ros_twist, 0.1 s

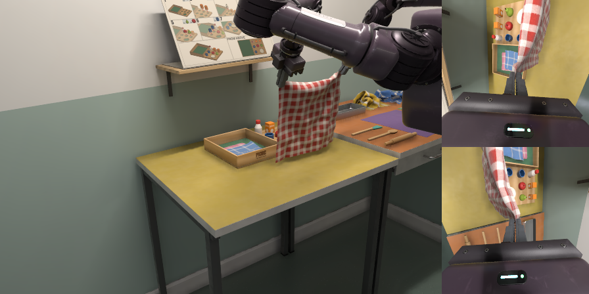R 536 -144 306, 51 14 -85, 86 0 51, 2. L 534 151 305, 51 -14 -85, -86 0 -51, 2. Base. Camera -388 918 539, 81 -46 -35, -51 -86 -6

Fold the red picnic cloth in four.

right_twist: {linear: {x: 0.058, y: 0.029, z: 0.010}, angular: {x: 0.00, y: -0.11, z: 0.00}}
right_gripper: {position: 0.006}
left_twist: {linear: {x: 0.056, y: 0.051, z: 0.012}, angular: {x: 0.00, y: -0.11, z: -0.01}}
left_gripper: {position: 0.006}
cmd_vel: {linear: {x: 0.000, y: 0.000}, angular: {z: 0.00}}
